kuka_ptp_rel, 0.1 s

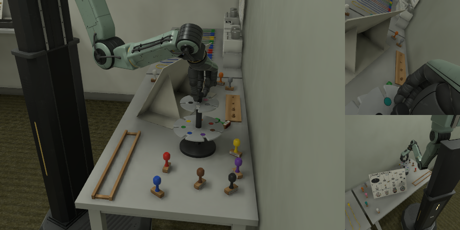R joints 3 15 99 40 -111 -78, 523 98 228, -1 0 -100, -2 100 0, 26, tips 20 33 149, 31 78 151, 9 79 150, -13 48 79. Torso joints 825. Base. Camera 1007 -879 728, -46 75 -47, 86 52 0

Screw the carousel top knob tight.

PTP_REL {A1 0.17, A2 -2.35, A3 3.43, A4 -1.32, A5 3.48, A6 5.97}
GRIP(9.0)
SET_thumb({thumb_x 0.5, thumb_y 3.6, thumb_z -0.6})
SET_index({index_x -0.1, index_y -1.9, index_z -0.5})
SET_middle({middle_x 0.4, middle_y -1.6, middle_z -0.2})
SET_ring({ring_x 0.0, ring_y 0.0, ring_z -1.6})
